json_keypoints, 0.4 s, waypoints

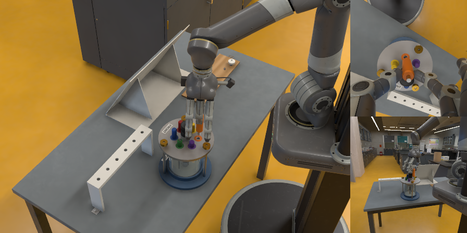R 417 124 301, -1 8 -100, -9 99 8, 18, tips 0 -23 175, 30 99 175, 0 18 177, -30 95 176. Base. Camera 291 1197 1431, 13 -67 -73, -98 -19 0
{"arm": {"points": [418.6, 115.3, 420.5, 419.0, 105.4, 299.4, 415.5, 143.3, 302.3], "thumb": [0.0, -23.1, 175.1], "index": [30.3, 99.3, 174.8], "middle": [0.0, 18.4, 177.3], "ring": [-30.3, 94.6, 175.7]}, "base": [0.0, 0.0, 0.000]}

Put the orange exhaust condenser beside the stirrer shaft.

{"arm": {"points": [418.5, 114.4, 417.4, 418.8, 112.0, 296.9, 416.7, 135.4, 298.7], "thumb": [0.0, -13.0, 171.8], "index": [30.3, 99.6, 174.6], "middle": [0.0, 3.3, 171.3], "ring": [-30.3, 95.1, 175.7]}}
